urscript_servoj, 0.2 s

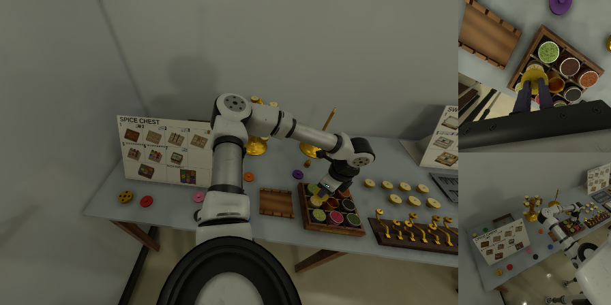R joints -5 100 103 109 84 75 41, 559 -349 128, 0 1 -100, 61 -79 -1, 14. Torso joints 687. Base. Head 0 48. Camera 249 0 697, 67 0 -74, 0 -100 0
servoj([-0.0866, 1.7448, 1.7940, 1.9000, 1.4700, 1.3143, 0.7083])
rq_move(222)
set_torso([0.687])
set_base([0.000, 0.000, 0.0000])
set_head([-0.0007, 0.8391])

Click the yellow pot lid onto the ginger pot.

servoj([-0.0874, 1.7312, 1.8080, 1.9038, 1.4901, 1.2969, 0.7025])
rq_move(255)
set_head([0.0018, 0.8413])
